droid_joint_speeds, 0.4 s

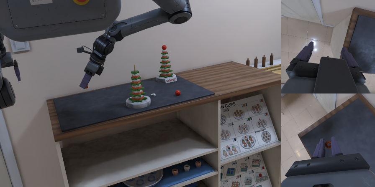R joints 49 52 -80 114 -41 -21 -116, 419 -95 147, 24 52 -82, 91 -42 0, 24. L joints 9 -5 4 111 -18 -103 13, 511 227 210, 29 0 -96, 0 -100 0, 94. Torso joints 683. Base. Camera -824 73 513, 89 -31 -34, -36 -93 -10

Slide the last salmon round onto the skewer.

[-0.13, 0.73, 0.16, 0.49, 0.17, -0.11, 0.42, 0.80, 0.00, 0.00, 0.00, 0.00, 0.00, 0.00, 0.00, 0.00, 0.000, 0.000, 0.000, 0.000]
